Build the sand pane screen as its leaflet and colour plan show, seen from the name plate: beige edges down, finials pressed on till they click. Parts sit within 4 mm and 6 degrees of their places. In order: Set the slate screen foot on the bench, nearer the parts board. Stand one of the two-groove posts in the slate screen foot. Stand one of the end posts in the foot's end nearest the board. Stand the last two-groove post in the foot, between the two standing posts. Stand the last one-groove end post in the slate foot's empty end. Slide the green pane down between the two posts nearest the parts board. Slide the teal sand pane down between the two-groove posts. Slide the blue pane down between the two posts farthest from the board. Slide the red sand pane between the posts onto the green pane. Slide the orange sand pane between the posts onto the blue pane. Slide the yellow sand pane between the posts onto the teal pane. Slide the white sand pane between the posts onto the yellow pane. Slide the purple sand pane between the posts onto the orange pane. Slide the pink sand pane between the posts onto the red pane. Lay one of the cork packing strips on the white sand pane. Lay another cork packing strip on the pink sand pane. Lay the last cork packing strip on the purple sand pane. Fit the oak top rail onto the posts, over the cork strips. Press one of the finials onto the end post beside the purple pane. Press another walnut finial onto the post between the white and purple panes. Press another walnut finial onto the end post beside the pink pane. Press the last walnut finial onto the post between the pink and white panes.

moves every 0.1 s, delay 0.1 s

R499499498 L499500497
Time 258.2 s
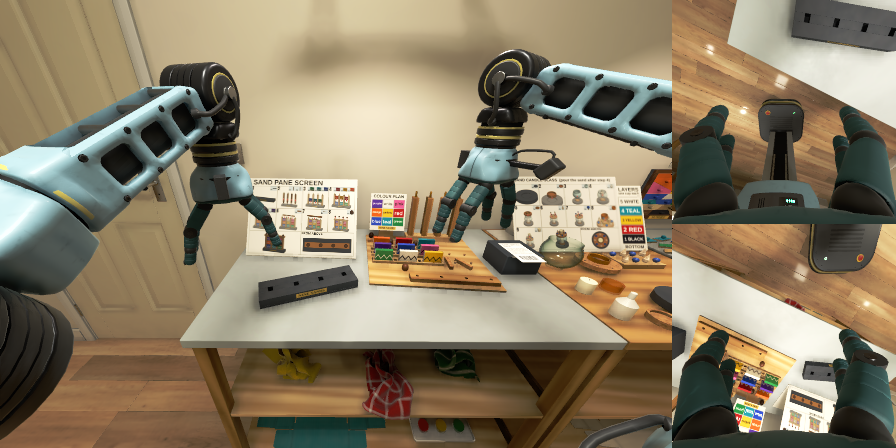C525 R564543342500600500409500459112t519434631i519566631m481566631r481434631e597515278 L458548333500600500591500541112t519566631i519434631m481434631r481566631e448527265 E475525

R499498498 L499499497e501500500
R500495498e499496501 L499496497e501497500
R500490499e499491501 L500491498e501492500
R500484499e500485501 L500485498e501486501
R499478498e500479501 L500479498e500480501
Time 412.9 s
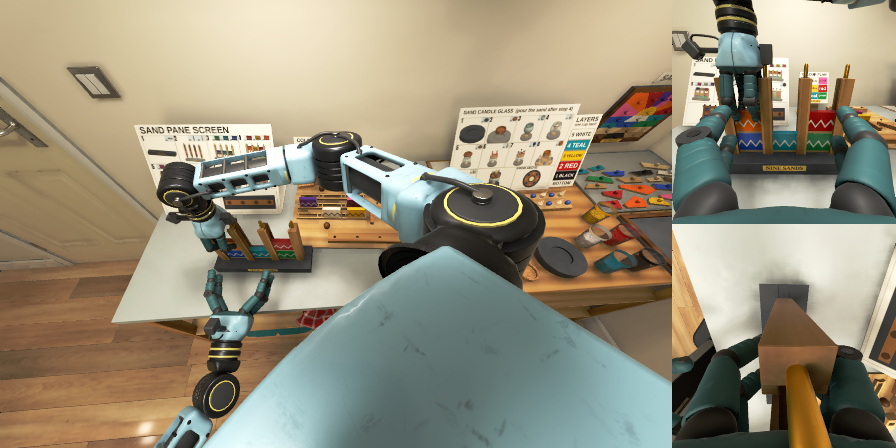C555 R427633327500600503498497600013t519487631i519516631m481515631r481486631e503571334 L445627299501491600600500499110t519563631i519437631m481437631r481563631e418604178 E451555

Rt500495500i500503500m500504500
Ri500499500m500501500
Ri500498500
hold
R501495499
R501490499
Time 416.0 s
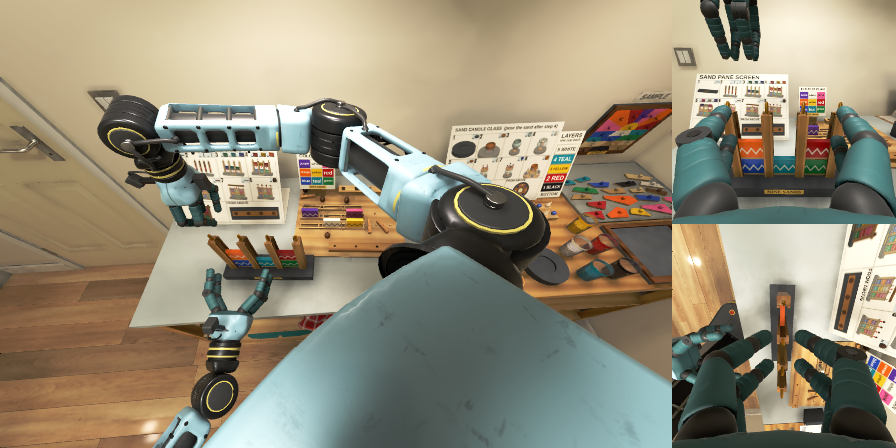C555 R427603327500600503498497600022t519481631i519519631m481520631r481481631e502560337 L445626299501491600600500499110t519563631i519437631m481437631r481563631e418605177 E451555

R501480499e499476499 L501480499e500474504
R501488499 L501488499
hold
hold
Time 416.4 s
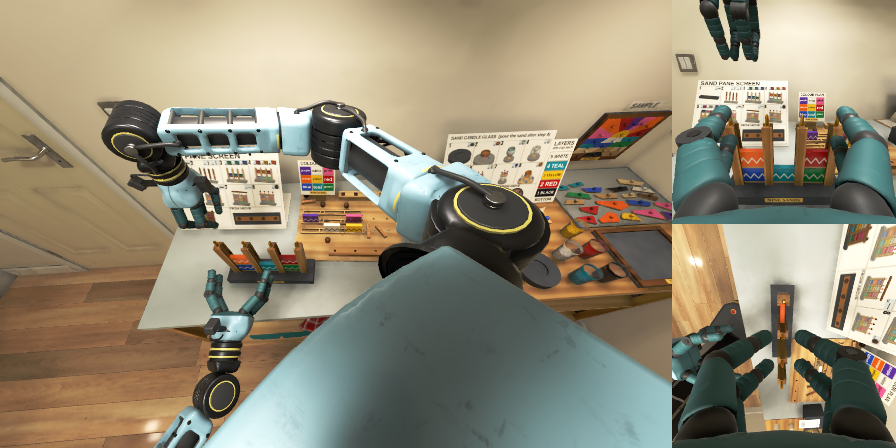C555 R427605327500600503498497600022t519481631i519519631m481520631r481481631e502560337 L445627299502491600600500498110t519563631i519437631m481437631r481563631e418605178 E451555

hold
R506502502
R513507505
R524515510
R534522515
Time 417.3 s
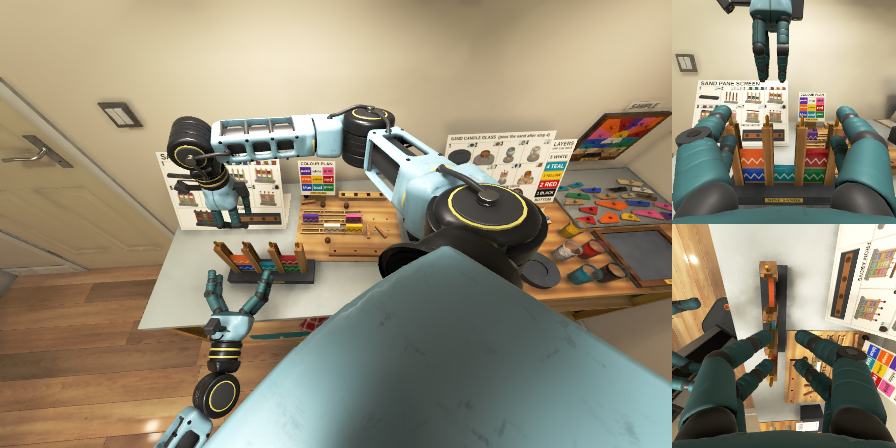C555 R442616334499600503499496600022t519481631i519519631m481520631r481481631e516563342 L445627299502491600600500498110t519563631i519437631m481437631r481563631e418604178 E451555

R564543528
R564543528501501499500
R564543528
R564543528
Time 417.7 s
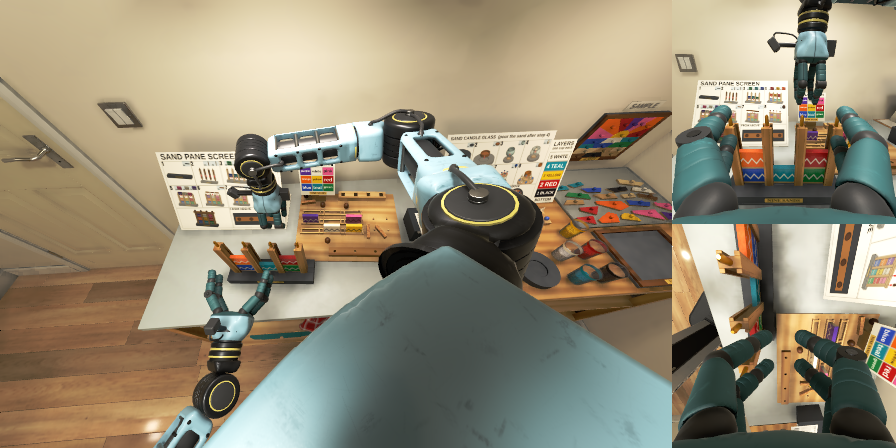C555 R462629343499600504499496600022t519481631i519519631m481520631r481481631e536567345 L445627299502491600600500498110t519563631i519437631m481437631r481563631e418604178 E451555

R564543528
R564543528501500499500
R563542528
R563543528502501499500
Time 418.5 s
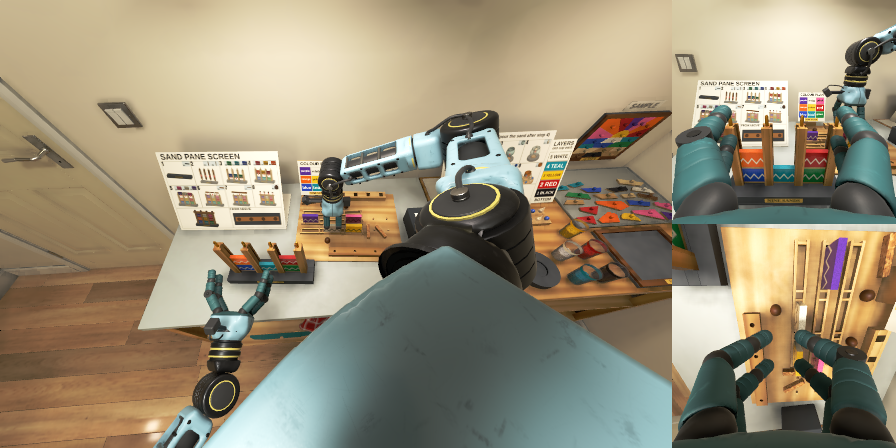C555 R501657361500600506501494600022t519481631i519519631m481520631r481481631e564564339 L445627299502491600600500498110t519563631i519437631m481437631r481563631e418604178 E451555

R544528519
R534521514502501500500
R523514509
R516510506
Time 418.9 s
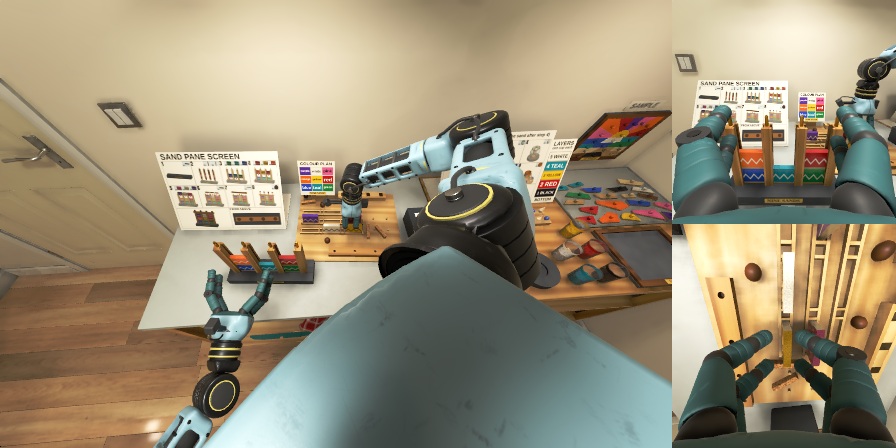C555 R515667367500600506501494600022t519481631i519519631m481520631r481481631e568564337 L445627299502492600600500498110t519563631i519437631m481437631r481563631e417604178 E451555

R510506504
R507504502500500500500
hold
hold
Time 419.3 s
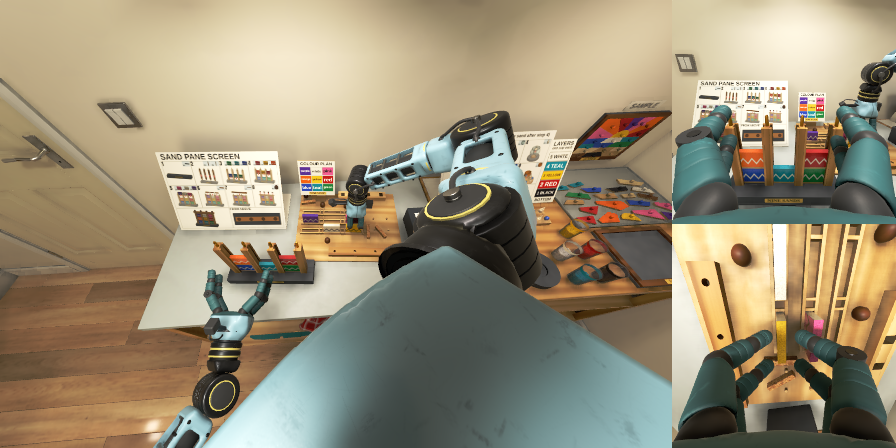C555 R518669369500600507502493600022t519481631i519519631m481520631r481481631e569564337 L445627299502491600600500498110t519563631i519437631m481437631r481563631e417604178 E451555

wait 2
R501503498
R501508497
R501514497
R501517498
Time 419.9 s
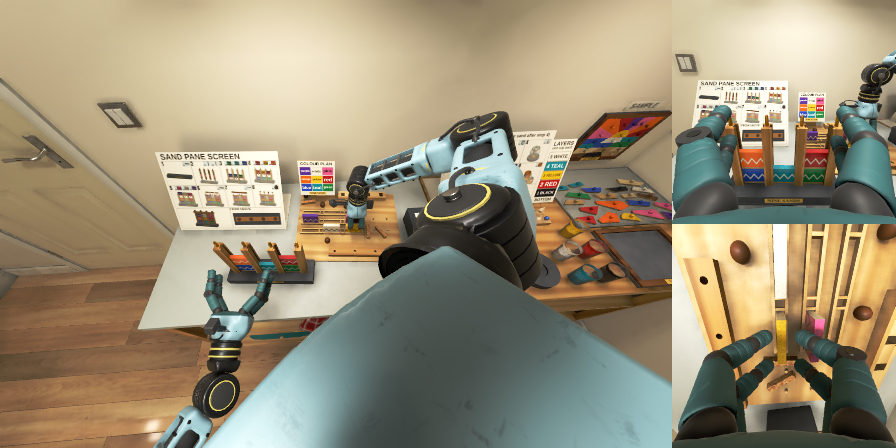C555 R519670369500600507501493600022t519481631i519519631m481520631r481481631e569564337 L445627299502491600600500498110t519563631i519437631m481437631r481563631e417604178 E451555

R500515498
R500511499
R500506498
hold
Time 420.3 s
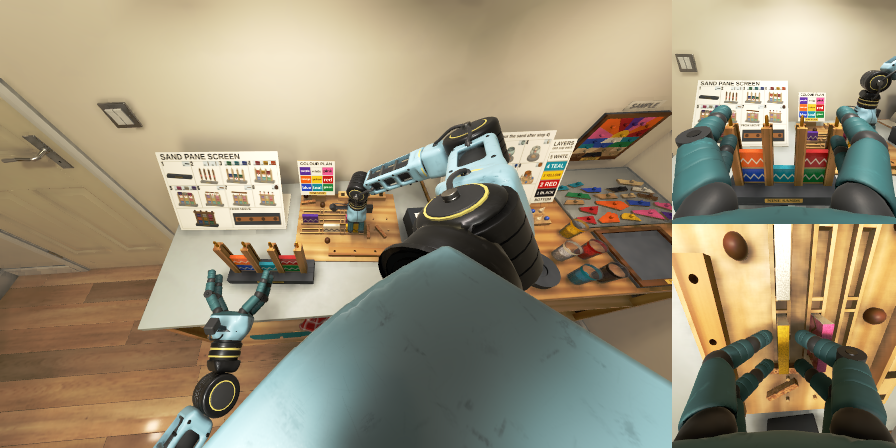C555 R519675369500600506501493600022t519481631i519519631m481520631r481481631e567567337 L445627299501492600600500499110t519563631i519437631m481437631r481563631e418604178 E451555

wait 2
R500499499
hold
Rt500504500i500496500m500496500r500504500
hold
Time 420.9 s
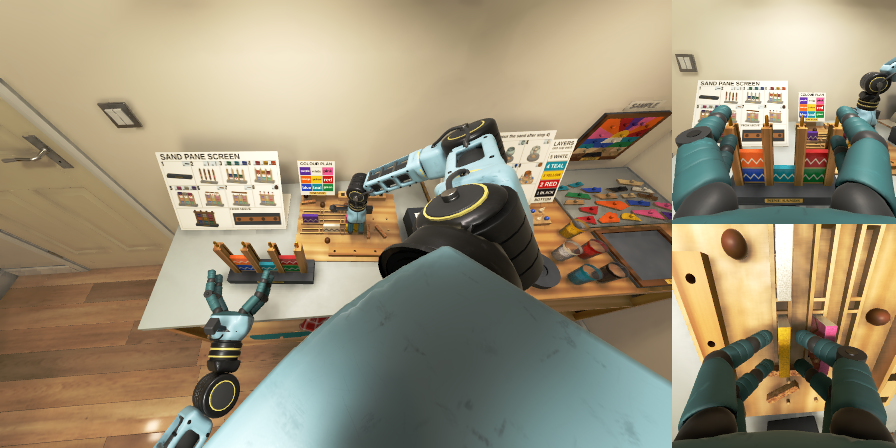C555 R519676369500600507501493600022t519481631i519519631m481519631r481481631e566568337 L445627299502491600600500499110t519563631i519437631m481437631r481563631e417604178 E451555

Rt500504500i500496500m500496500
Rt500504500i500496500m500496500r500504500
Rt500504500i500496500m500496500r500504500
Rt500504500i500496500m500496500r500504500
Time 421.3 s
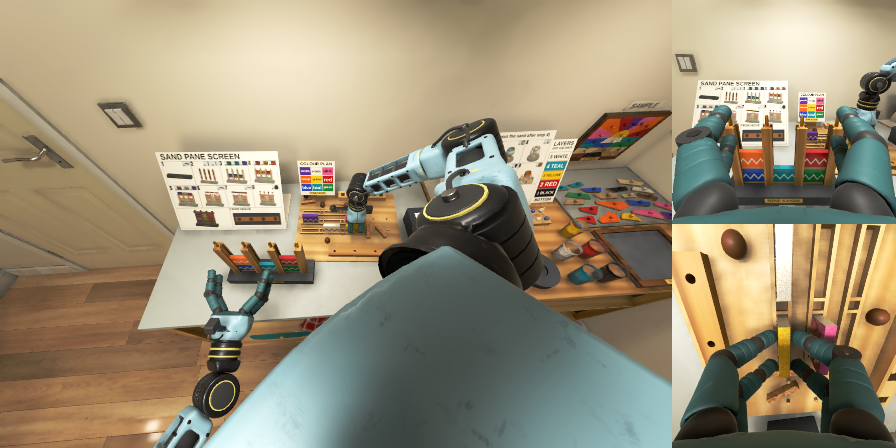C555 R519676369500600507501493600012t519486631i519514631m481515631r481485631e566568337 L445627299502491600600500498110t519563631i519437631m481437631r481563631e418604178 E451555

Rt500503500i500496500m500496500r500504500
Rt500503499i500495498m500495498r500505498
Rt500507497i500488495m500489495r500511495
Rt500511495i500483492m500484492r500516492
R500495499
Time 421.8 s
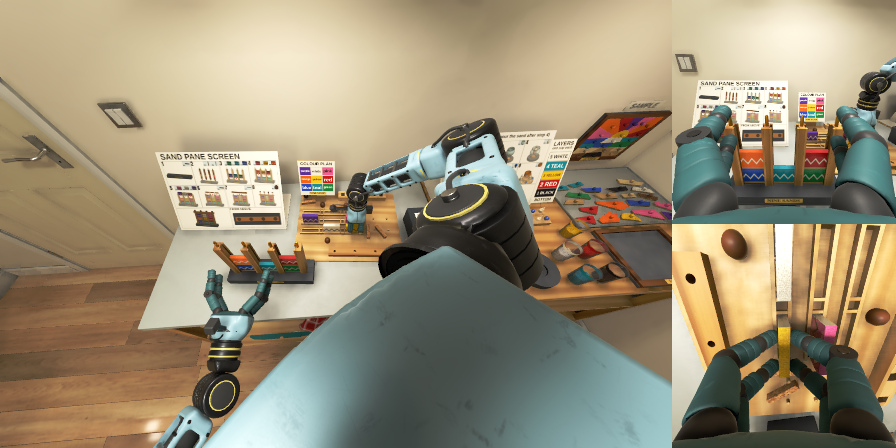C555 R519676369500600507501493600008t519488631i519512631m481512631r481488631e566568337 L445627299502491600600500499110t519563631i519437631m481437631r481563631e418604178 E451555

R500487499
R499477498
R496468496
R489460492
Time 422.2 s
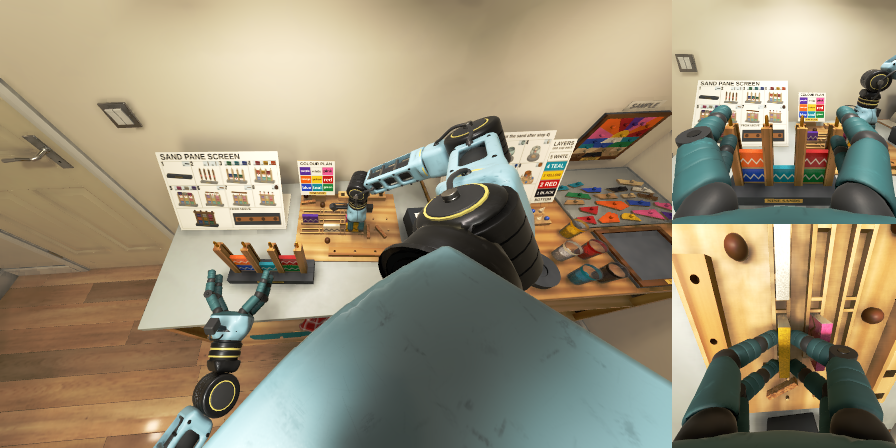C555 R519673369500600507501493600007t519489630i519512631m481511630r481489630e568566337 L445627299502491600600500498110t519563631i519437631m481437631r481563631e418604178 E451555

R478452486
R467445480
R460440475
R453437471
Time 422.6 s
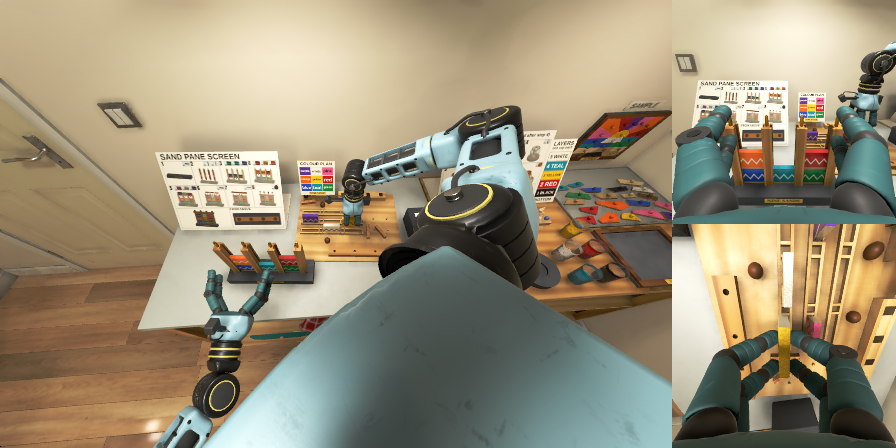C555 R513659366500600507501493600007t519489630i519512631m481511630r481489630e571561336 L445627299502491600600500498110t519563631i519437631m481437631r481563631e417604178 E451555

R448437468
R443442465e477502512
R439449463
R435456460
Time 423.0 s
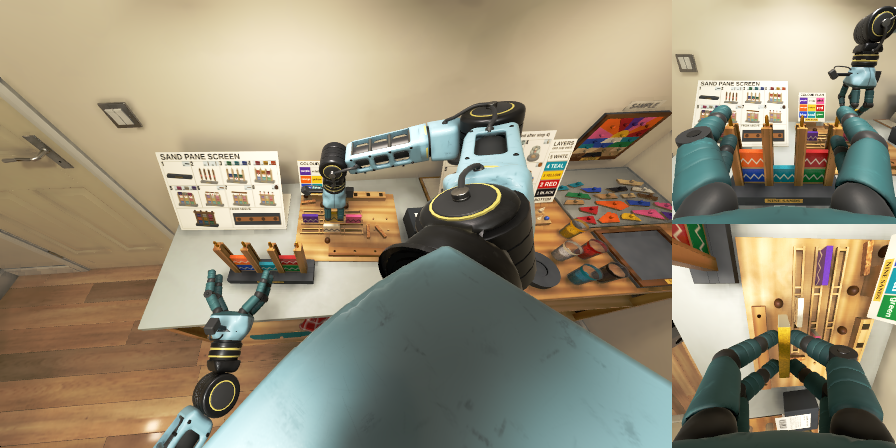C555 R498640357500600507501493600007t519489630i519512631m481511630r481489630e568559338 L445627299501491600600500499110t519563631i519437631m481437631r481563631e417604178 E451555

R431463458
R429467457
R428470456
R430471457
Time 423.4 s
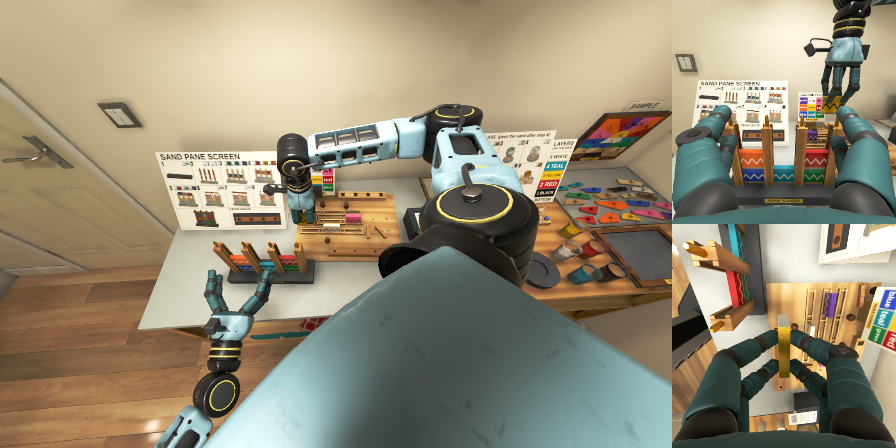C555 R477628345500600507501493600007t519489630i519512630m481511630r481489630e553564343 L445628299501491600600500499110t519563631i519437631m481437631r481563631e418604178 E451555

R433473459
R441478463
R452485469
R466493477
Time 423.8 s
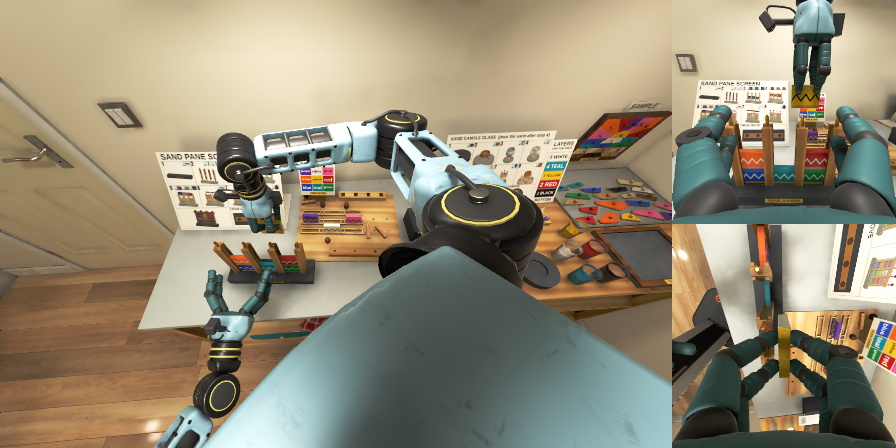C555 R455620332501600507501493600007t519489630i519512631m481511630r481489630e530567344 L445628299501491600600500499110t519563631i519437631m481437631r481563631e418604178 E451555

R480501486
R491506493
R497508497
R500506499
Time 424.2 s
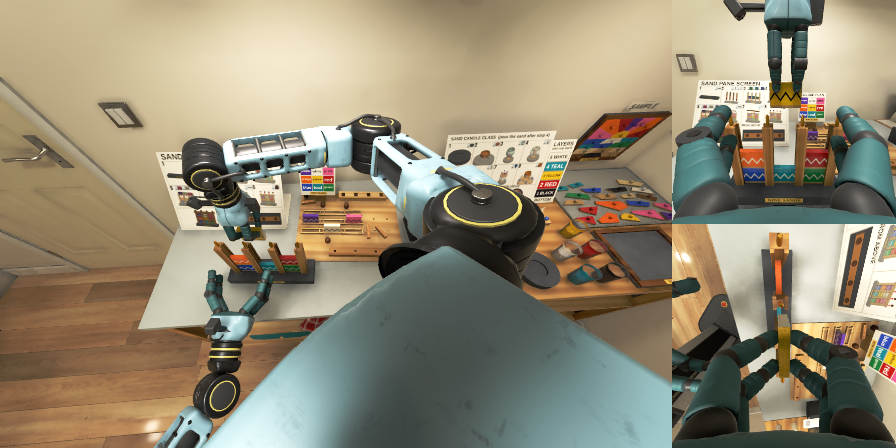C555 R446619327501600507501493600007t519489630i519512631m481511630r481489630e520568342 L445628299501491600600500499110t519563631i519437631m481437631r481563631e418604178 E451555

hold
hold
hold
hold
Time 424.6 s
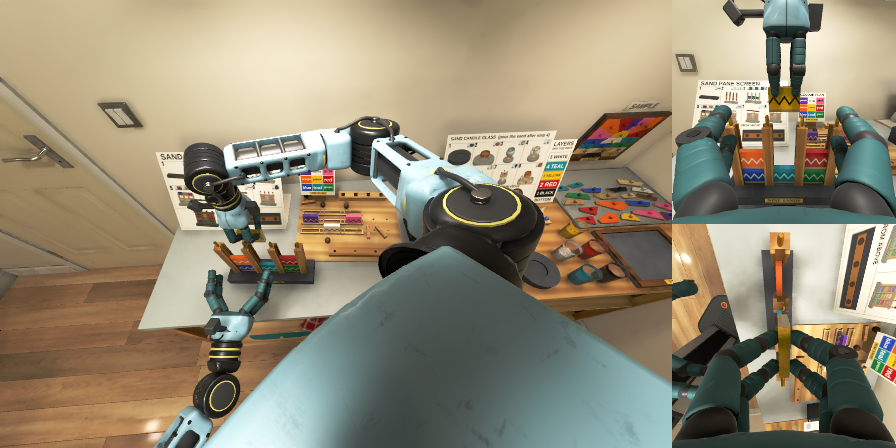C555 R446620327500600507501493600007t519489630i519512631m481511630r481489630e520568342 L445628299502491600600500498110t519563631i519437631m481437631r481563631e418604178 E451555

R499504500499499497500
R498508501497499495500
R496512501497499492500
R495514500498500492500
R497515499500500494500
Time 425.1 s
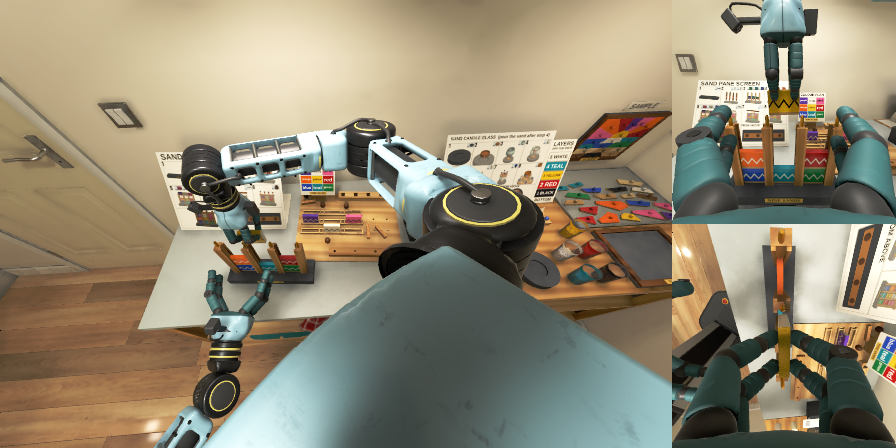C555 R445623327505600505500495600007t519489630i519512631m481511630r481489630e518569341 L445628299501491600600500499110t519563631i519437631m481437631r481563631e418604178 E451555

R499515499
R501515499
R502515499500500501500
R504520499500500506500
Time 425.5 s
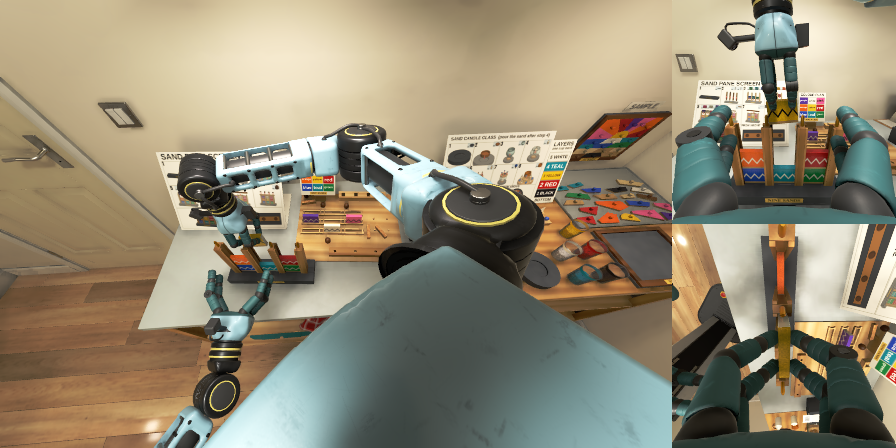C555 R445627327510599504500496600007t519489630i519512631m481511630r481489630e514571340 L445628299501491600600500499110t519563631i519437631m481437631r481563631e418604178 E451555

R507525499500500510500
R507533499500500510500
R505541499
R503546500
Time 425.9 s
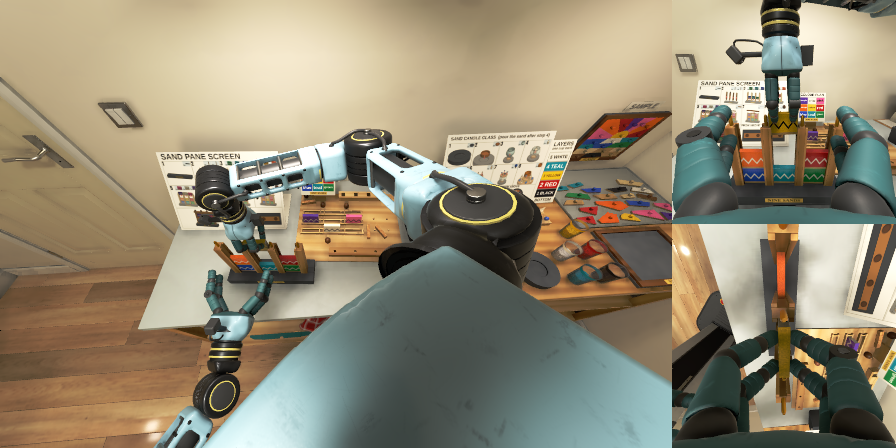C555 R446635327503600504501496600007t519489630i519512631m481511630r481489630e519574340 L445628299502491600600500498110t519563631i519437631m481437631r481563631e418604178 E451555

R501547500
R500544499
R500538499
R501528499
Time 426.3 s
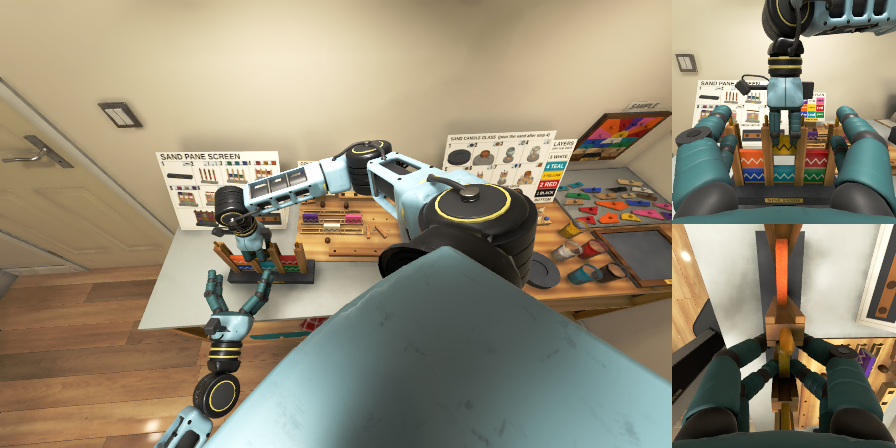C555 R446650327501600504501496600007t519489630i519512631m481511630r481489630e520579338 L445628299501491600600500499110t519563631i519437631m481437631r481563631e418604178 E451555

R501519499i500483492m500486494r500514494
R501510499
hold
hold
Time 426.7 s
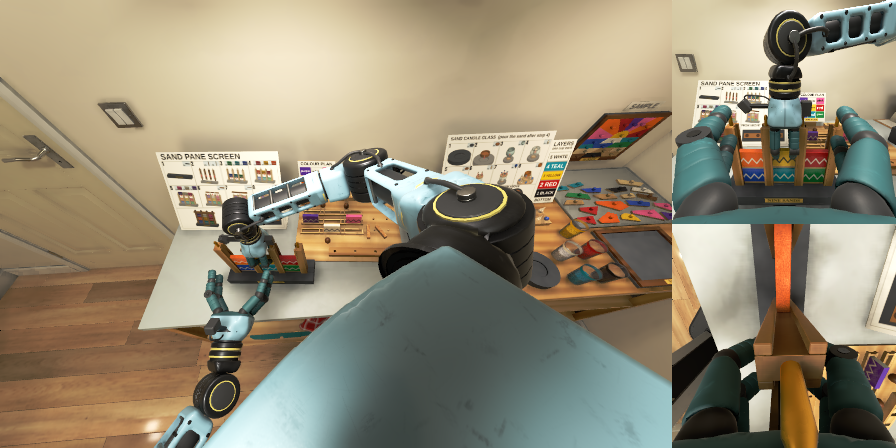C555 R446657327500600504501496600007t519489630i519512630m481511630r481488630e519582336 L445628299501491600600500499110t519563631i519437631m481437631r481563631e418604178 E451555

hold
Rt500505498i500491496m500493497r500507497
Rt499500500i500500501m500501500r500499500
Rt500498500i500502500m500502500r500498500
Rt500496500i500504500m500504500r500496500
Rt500494500i500506499m500506500r500494500
Rt500494500m500506500r500494500
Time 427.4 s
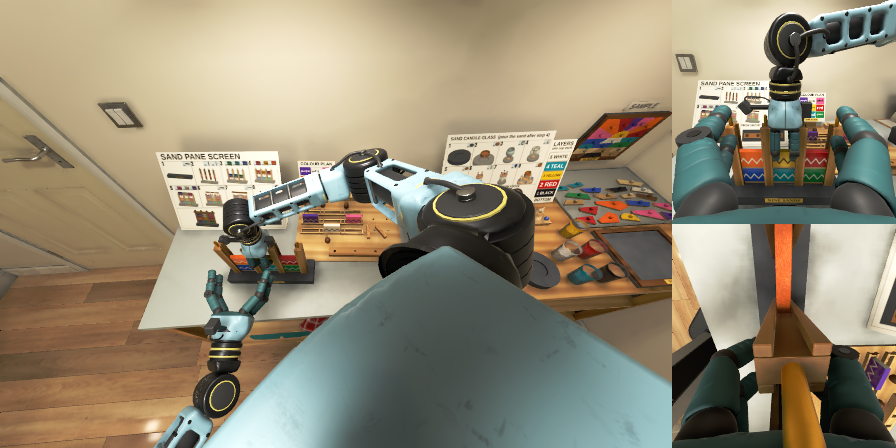C555 R446658327500600504501496600011t518486631i519514631m481514630r481486630e519582336 L445628299502491600600500498110t519563631i519437631m481437631r481563631e418604178 E451555

Ri500504500
Rm500502501r500498501
R501495500
R501488500
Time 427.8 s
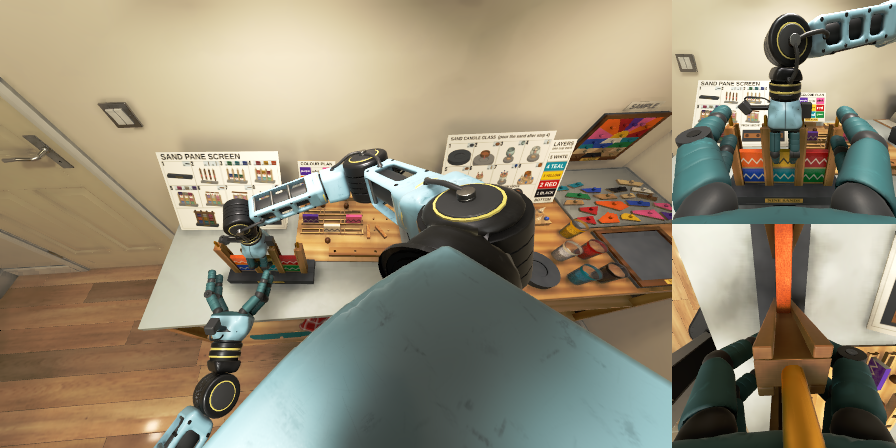C555 R446658327500600504501496600022t518481631i519519630m481519631r481481631e519582336 L445628299502491600600500498110t519563631i519437631m481437631r481563631e418604178 E451555

R501476500
R500462499
R500450499
R500442499
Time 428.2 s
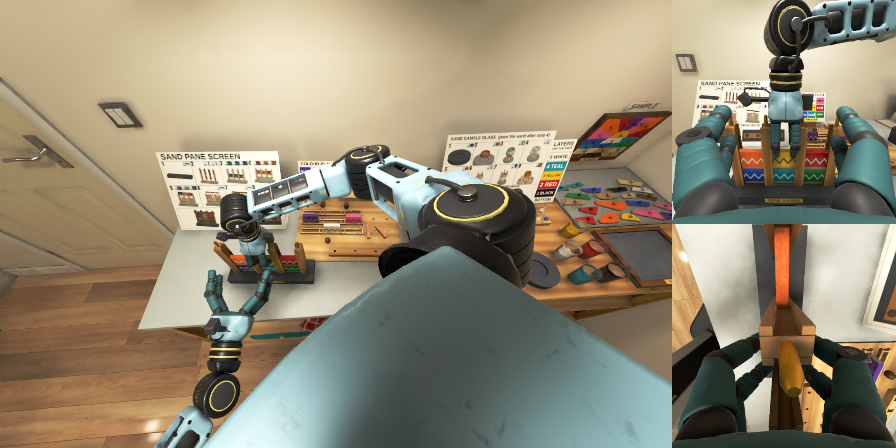C555 R446652327500600504501496600022t518480631i519519631m481520631r481480631e520580338 L445628299502491600600500498110t519563631i519437631m481437631r481563631e418604178 E451555

R504440500
R511441503
R521449508
R533462513
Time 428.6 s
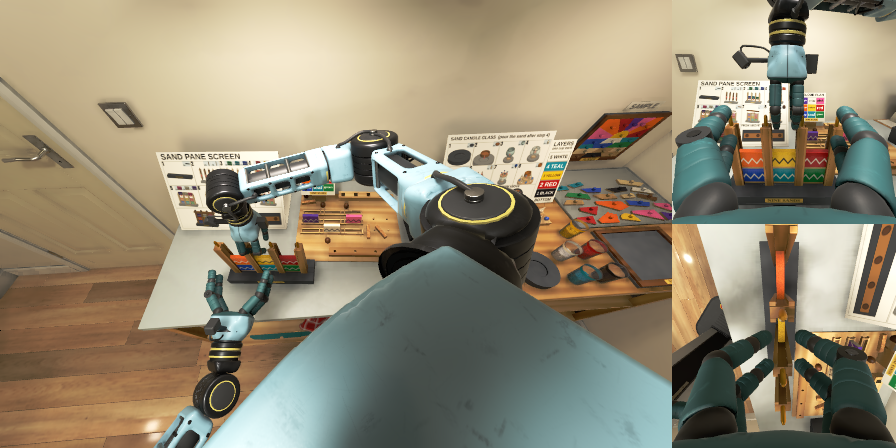C555 R447634328499600504501496600022t518480631i519519631m481520631r481480631e522573341 L445628299502491600600500498110t519563631i519437631m481437631r481563631e418604178 E451555

R545482518499500499500
R557504523
R564522529
R566533535499500499500
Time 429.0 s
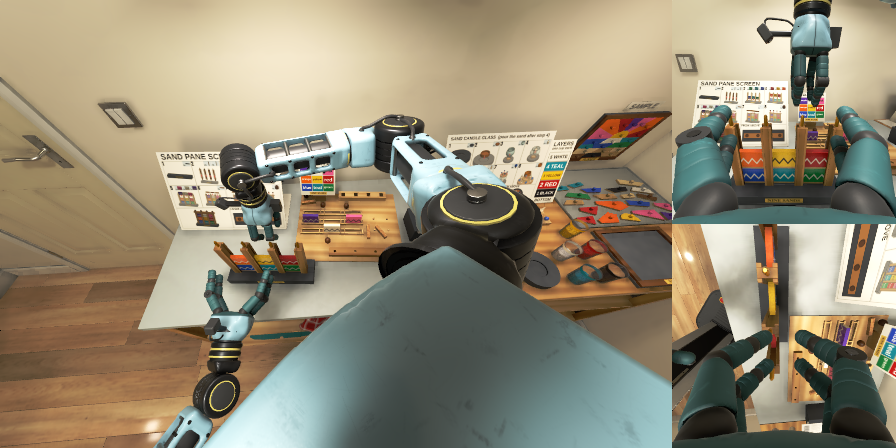C555 R459626333499600504501496600023t518480631i519519631m481520631r481480631e535568344 L445628299502491600600500498110t519563631i519437631m481437631r481563631e418604178 E451555

R564539541498500500500
R559541547
R552544552
R546546556
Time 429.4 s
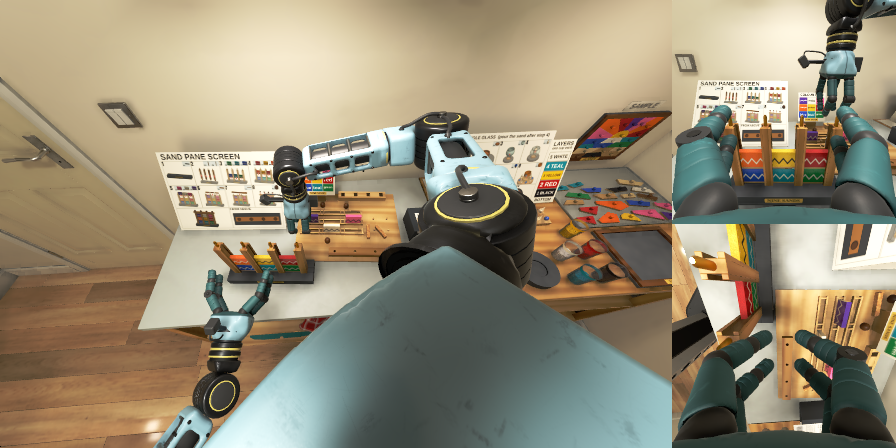C555 R478637345499600502501498600023t518480631i519519631m481520631r481480631e553566343 L445628299502491600600500498110t519563631i519437631m481437631r481563631e418604178 E451555

R540550553500501499500
R533554546
R525553535500500500500
R518548525
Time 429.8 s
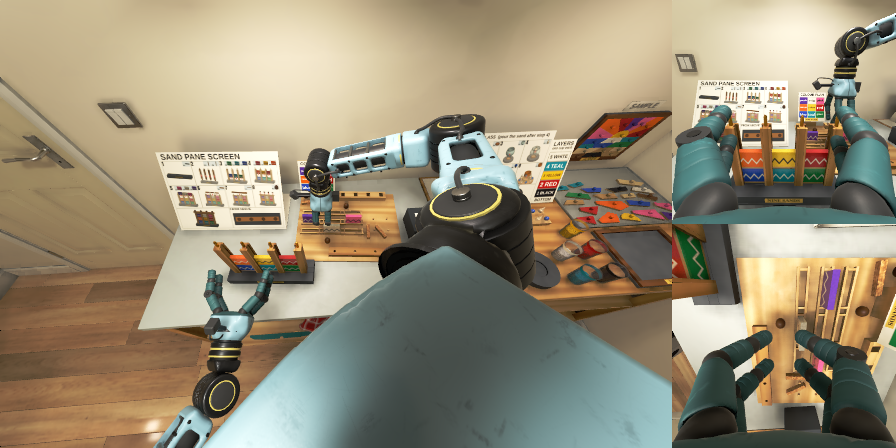C555 R492653362500600500501500600023t518480631i519519631m481520631r481480631e559567341 L445628299502492600600500498110t519563631i519437631m481437631r481563631e418604178 E451555

R512537516
R507526509
R504517505
R502511502
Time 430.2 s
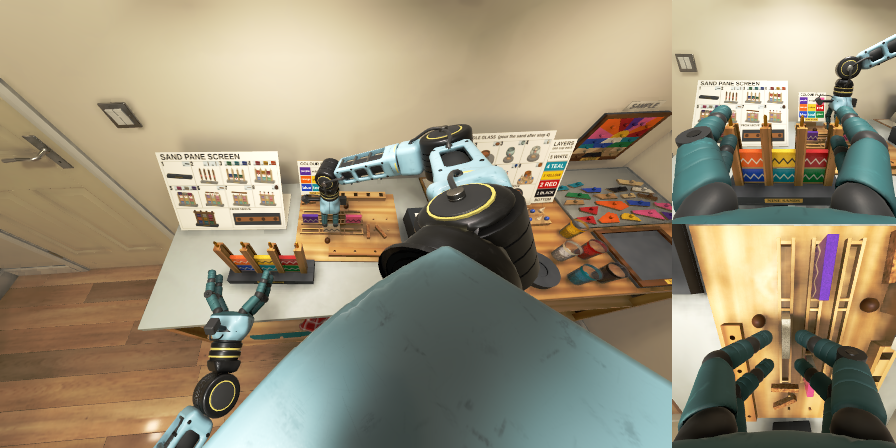C555 R497666369500600500501500600023t518480631i519519631m481520631r481480631e556572340 L445628299501492600600500499110t519563631i519437631m481437631r481563631e418604178 E451555

R501506501
R500502500500501500500
R500500499
hold
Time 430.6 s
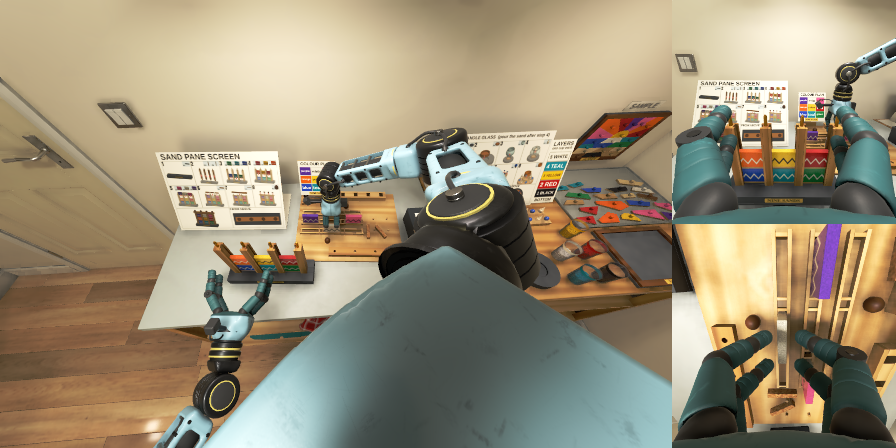C555 R497669370500600501501499600023t518480631i519519631m481520631r481480631e555573340 L445628299501492600600500499110t519563631i519437631m481437631r481563631e418604178 E451555

hold
hold
R500503497
R500508497
R500513497e492504501
